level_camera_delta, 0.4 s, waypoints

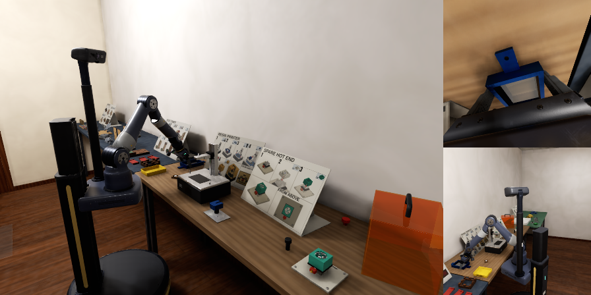R -262 630 1812, 29 93 23, -61 0 79, 100. Base. Camera 649, 0 27 96, 100 1 0

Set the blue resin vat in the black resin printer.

R489412466499520505490
